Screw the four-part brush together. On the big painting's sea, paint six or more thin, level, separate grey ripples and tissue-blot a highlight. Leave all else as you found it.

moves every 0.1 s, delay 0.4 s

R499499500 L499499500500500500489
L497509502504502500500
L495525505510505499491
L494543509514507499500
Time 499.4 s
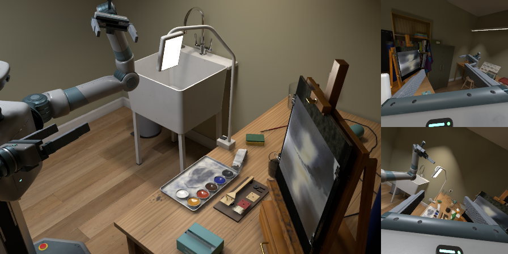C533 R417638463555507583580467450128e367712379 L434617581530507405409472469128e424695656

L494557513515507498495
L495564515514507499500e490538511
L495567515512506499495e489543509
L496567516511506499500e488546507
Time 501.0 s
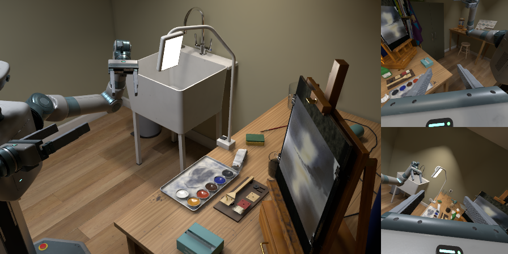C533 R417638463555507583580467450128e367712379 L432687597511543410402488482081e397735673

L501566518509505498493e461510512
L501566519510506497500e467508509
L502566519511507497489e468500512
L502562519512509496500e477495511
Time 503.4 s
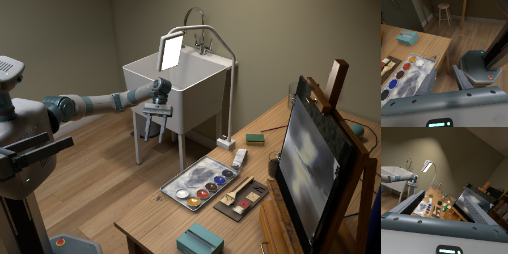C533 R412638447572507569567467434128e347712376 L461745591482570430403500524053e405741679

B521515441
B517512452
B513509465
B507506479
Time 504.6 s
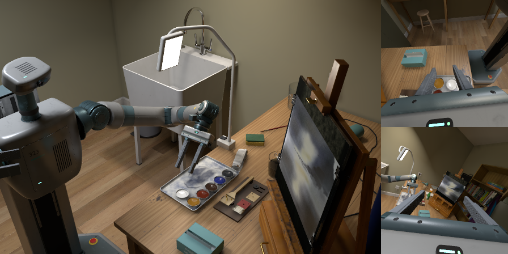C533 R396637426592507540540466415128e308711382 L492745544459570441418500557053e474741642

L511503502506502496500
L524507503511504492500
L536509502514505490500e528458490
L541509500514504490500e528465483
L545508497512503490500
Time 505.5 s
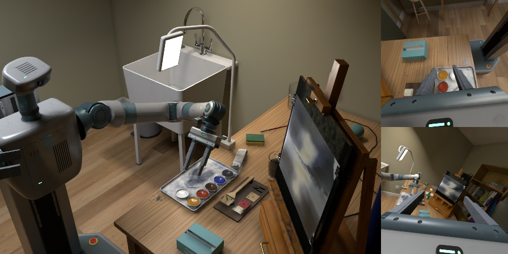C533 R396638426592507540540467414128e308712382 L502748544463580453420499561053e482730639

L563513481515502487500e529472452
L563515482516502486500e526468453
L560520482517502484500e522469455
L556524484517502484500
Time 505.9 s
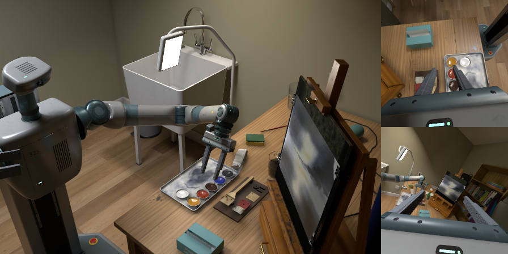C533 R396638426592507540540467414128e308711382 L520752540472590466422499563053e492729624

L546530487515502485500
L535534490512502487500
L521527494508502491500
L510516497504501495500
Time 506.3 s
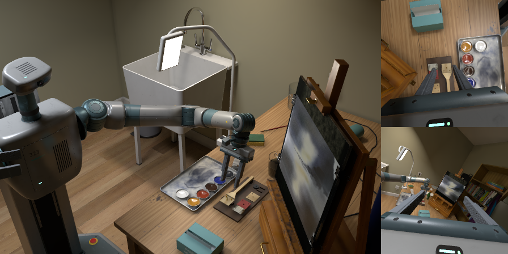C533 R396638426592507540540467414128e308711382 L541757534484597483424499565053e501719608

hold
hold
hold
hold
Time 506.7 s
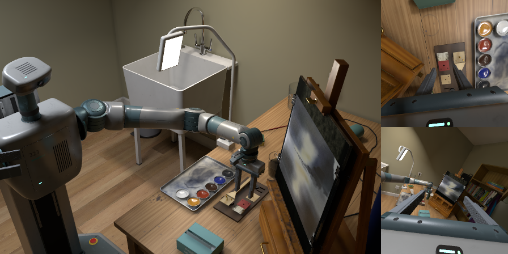C533 R396638426592507540540467414128e308711382 L554767530498600499425499567053e504718597

hold
hold
L498499500
hold
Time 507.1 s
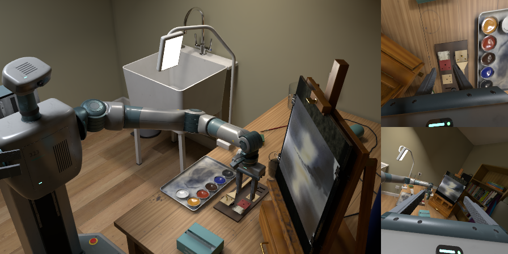C533 R396638426592507540540467414128e308711382 L555769530500600500425500567053e504718596

L498498501
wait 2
L499499500
hold
L499506501
L499518503
L499529505
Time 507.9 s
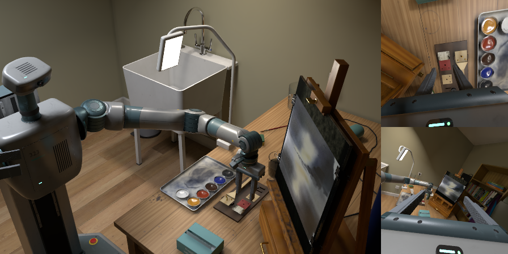C533 R396638426592507540540467414128e308711382 L554769530500600500425500567053e504718596

L499532504
L499528503
L499521501
L499514500
hold
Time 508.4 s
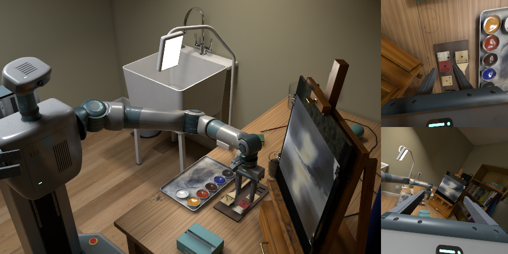C533 R396638426592507540540467414128e308711382 L554774530500600500425500567053e503720597

hold
hold
L499499501500501500484
hold
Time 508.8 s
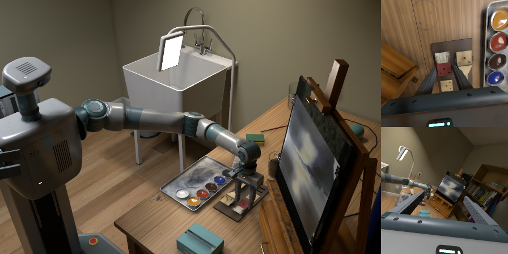C533 R396638426592507540540467414128e308711382 L554782531500600500425500567053e502724598

hold
hold
hold
hold
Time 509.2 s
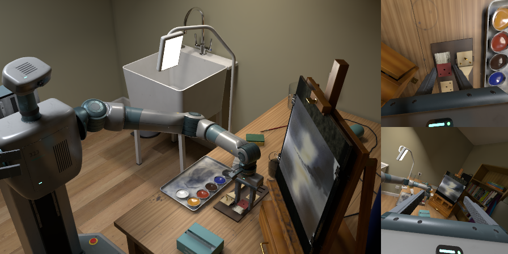C533 R396638426592507540540467414128e308711382 L554783531500600500426500567050e502724598

L495487502
L489475503
L476469508
L463472513
L457485515
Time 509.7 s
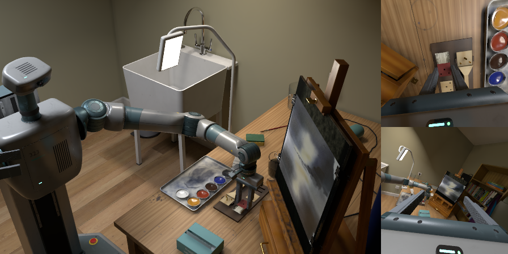C533 R396638426592507540540467414128e308711382 L554783531500600500426500567040e502724598

L459496514
L471503510
hold
L494501502
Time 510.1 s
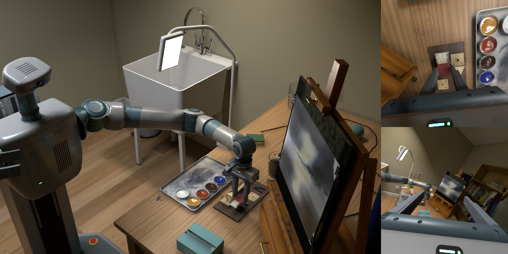C533 R396638426591507540540467414128e308711382 L548775533500600500426500567040e501721603

hold
hold
hold
L499503501
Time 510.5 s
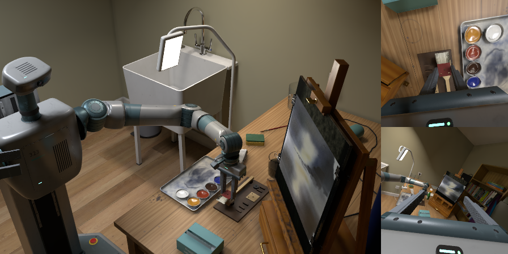C533 R396638426591507540540467415128e308711382 L538774537500600500426500567040e499721611

L499506501
L499507501500501500500
hold
hold
hold
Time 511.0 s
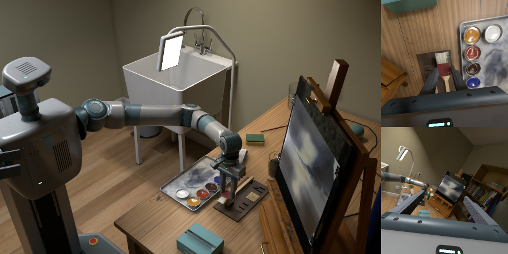C533 R396638426591507540540467414128e308711382 L537774537500600500426500567040e499721612

hold
L500499501
L500500501500499499500
L500503501
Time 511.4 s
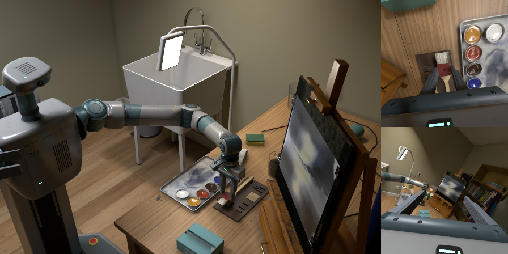C533 R396638426592507540540467414128e308711382 L537776537500600500427500568040e499722612

L499507500
L499509500
L499510500
L500508501
L499506501
L499506501
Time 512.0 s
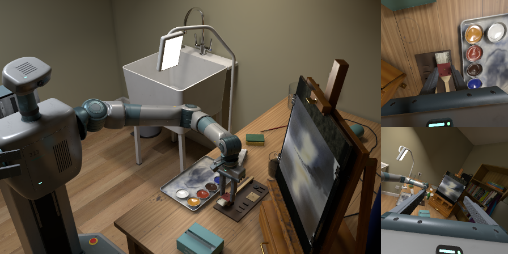C533 R396638426592507540540467414128e308711382 L538778537501600500426500567040e499722612

L499505500500500500514
hold
hold
R499499501
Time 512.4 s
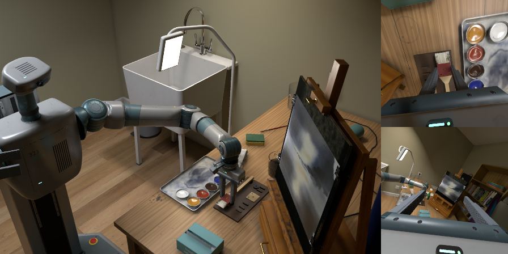C533 R396638426592507540540467414128e308711382 L538780537501600500426501567041e498723612

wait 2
L506485503500498500500
L514472505499492500500
L525465508499475501500
L533470510499456501500
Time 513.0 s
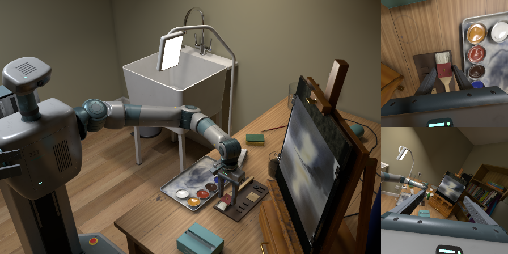C533 R396638426591507540540467414128e308711382 L537781537501600500426500567055e498723612

L540478511498443501500
L544486512498437500500
L544492513498435500500
L541496512498435499500
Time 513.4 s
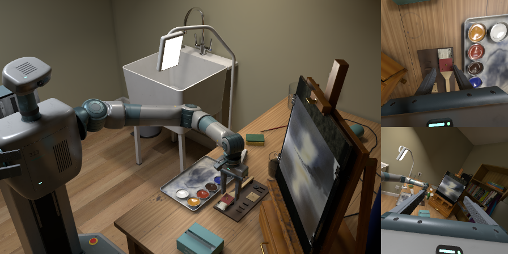C533 R396638426592507540540467414128e308711382 L541775538500600500420500560055e499721611

L533501509498435499500
L524505507498439498500
L514505504499456498500
hold
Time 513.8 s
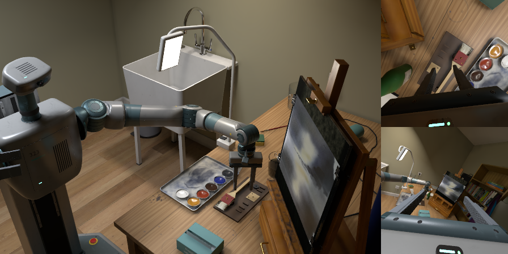C533 R396638426592507540540467414128e308711382 L556769542499600497400499496055e501719606

L501500501500491499500
L499499501
hold
hold
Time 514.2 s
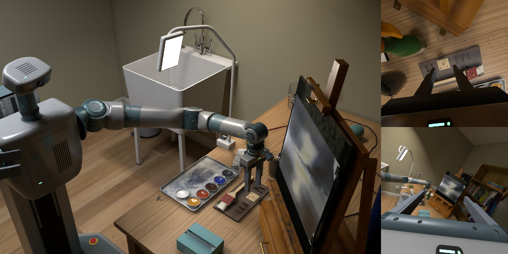C533 R396638426592507540540467414128e308711382 L565770544502600496426499433055e502720603

L499512499
L499525499
L499533498
L500531499
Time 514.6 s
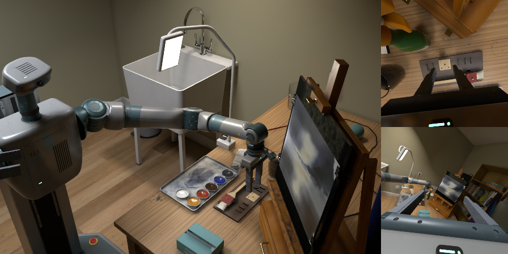C533 R396638426592507540540467414128e308711382 L566771544504600496431500427055e502720603

L500523499
L499516500
L499508500
hold
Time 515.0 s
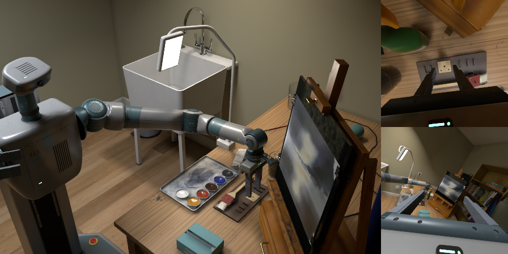C533 R396638426592507540540467414128e308711382 L566779544503600496431500427055e501723603

hold
hold
L499499501500500500485
hold
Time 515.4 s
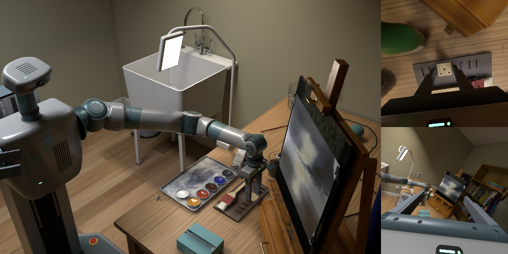C533 R396638426591507540540467414128e308711382 L566784543504600496431500427055e501725603

hold
hold
L499499500500500499494
hold
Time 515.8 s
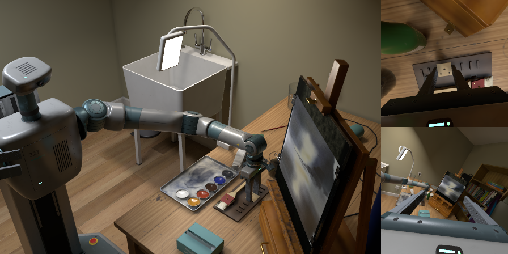C533 R396638426592507540540467414128e308711382 L566784543504600496431500427045e500725603

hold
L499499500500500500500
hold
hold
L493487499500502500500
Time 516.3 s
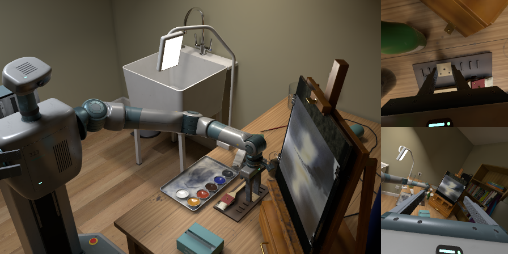C533 R396638426592507540540467414128e308711382 L566784543504600496431500427045e500725603

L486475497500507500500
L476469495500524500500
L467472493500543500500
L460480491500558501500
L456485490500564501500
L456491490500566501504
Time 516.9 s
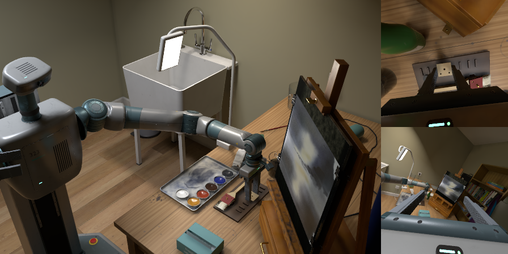C533 R396638426591507540540467414128e308711382 L564781543504600496429500429045e500724604

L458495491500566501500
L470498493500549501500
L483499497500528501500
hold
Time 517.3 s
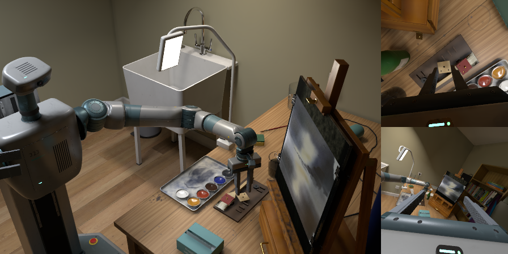C533 R396638426591507540540467415128e308712382 L552774540502600495403501478039e500721610

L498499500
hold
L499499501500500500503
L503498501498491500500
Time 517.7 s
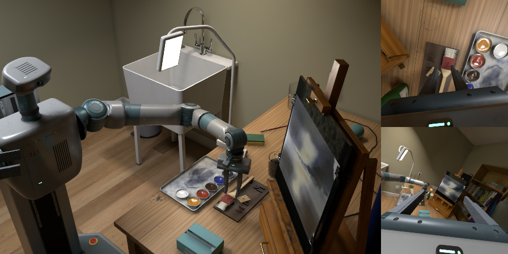C533 R396638426591507540540467414128e308712382 L542773538499600495407501537040e499720613

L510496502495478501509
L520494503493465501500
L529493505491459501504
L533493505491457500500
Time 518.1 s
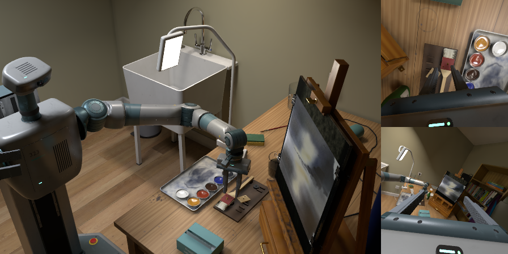C533 R396638426591507540540467414128e308712382 L541773538498600495408500539043e499720613

L531493505490457499500
L522494504492465499500
L512495503495479499500
L504497501498491499500
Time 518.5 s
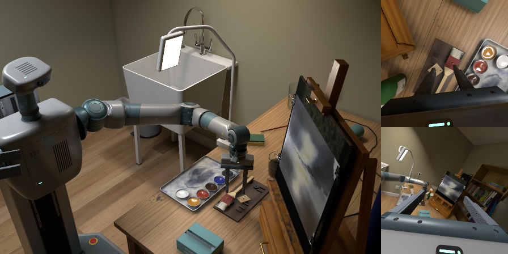C533 R396638426592507540540467414128e308711382 L547771539500599488400501508056e498720614

hold
hold
hold
L499513498500499500500
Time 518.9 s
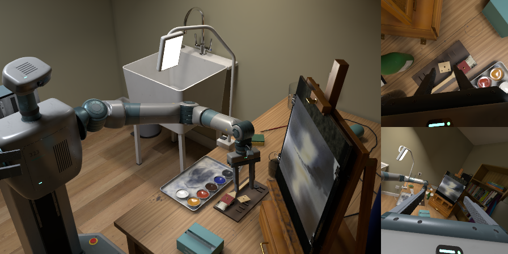C533 R396638426592507540540467414128e308711382 L555770540506598480405499467056e497720617

L500525495500498500500
L500533493
L501530493
L500523495
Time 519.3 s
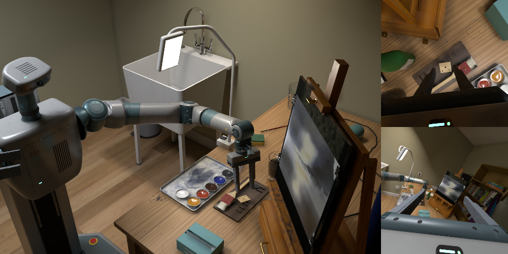C533 R396638426592507540540467414128e308712382 L556770540507598480406500465056e497720617

L500516497
hold
L499504500
hold
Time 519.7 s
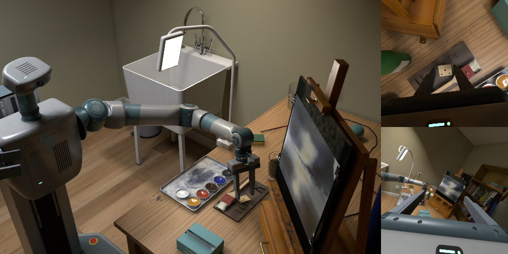C533 R396638426592507540540467414128e308712382 L556779538507598480407500464056e497724616

L499499500
L499498500500500500483
hold
hold
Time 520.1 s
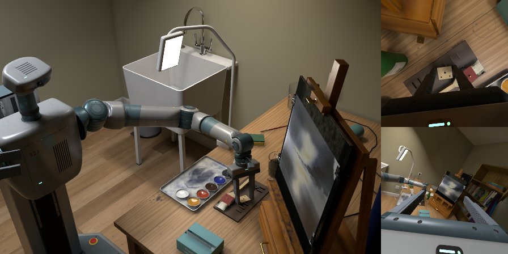C533 R396638426591507540540467414128e308711382 L556783537507598480407500464056e497725615

hold
hold
hold
L494487499500502500500
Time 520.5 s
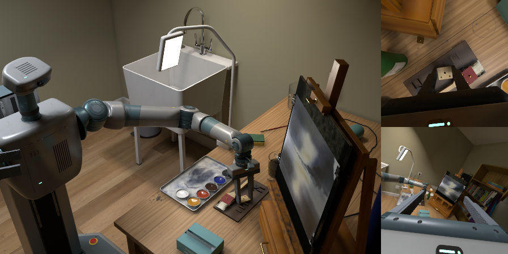C533 R396638426592507540540467414128e308711382 L556783537507598480407500464045e497725615

L488475498501507500500
L476469497505524501500
L466473497508542501500
L459483496511556501500
L457491497512561499500
L462499498512562498500
L470503499510558496500
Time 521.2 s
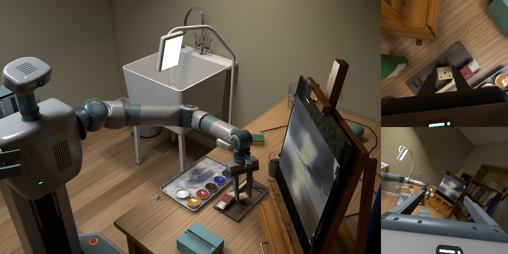C533 R396638426592507540540467414128e308711382 L553777536506598481404500472045e497723615

L481505500507541497500
L490504501504522499500
hold
hold
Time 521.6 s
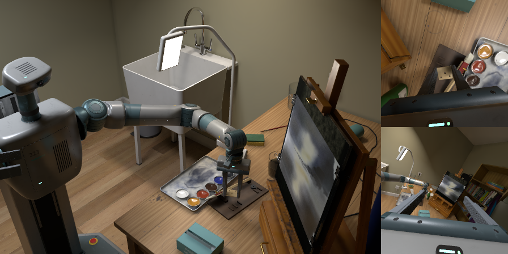C533 R396638426592507540540467414128e308712382 L540773535499600493407501537045e499721612

hold
hold
L500501501
L501500500
